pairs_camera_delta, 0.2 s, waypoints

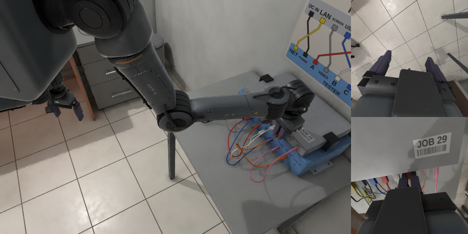R 373 60 866, 10 60 80, 43 69 -57, 12. L -450 -8 1022, -1 64 77, 98 15 -12, 94. Base. Camera 1604, 1 -64 -77

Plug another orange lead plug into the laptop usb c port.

R: position x=-3 y=+1 z=-1 rotation rx=+0.0 ry=-0.1 rz=+0.1 grip=+15 | L: position x=-1 y=+0 z=+0 | base forward=+0 left=+0 turn_left=+0.0
